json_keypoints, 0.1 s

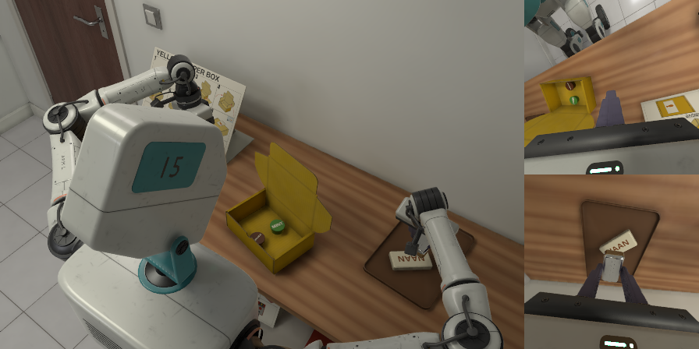R 594 -337 108, 43 -5 -90, 12 99 0, 43. L 476 265 161, -7 -23 -97, 27 93 -24, 0. Base. Camera -214 -386 1064, 58 38 -72, 56 -83 0
{"right": {"points": [542.7, -330.9, 215.7, 590.6, -368.3, 107.6, 598.1, -305.7, 107.6]}, "left": {"points": [483.6, 292.6, 277.8, 478.2, 274.1, 158.9, 472.8, 255.4, 163.7]}, "base": [0.0, 0.0, 0.000]}

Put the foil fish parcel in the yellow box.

{"right": {"points": [503.6, -299.6, 228.7, 549.0, -337.7, 119.9, 558.4, -276.9, 120.0]}, "left": {"points": [483.4, 292.5, 278.2, 478.2, 274.0, 159.3, 472.8, 255.4, 164.1]}}
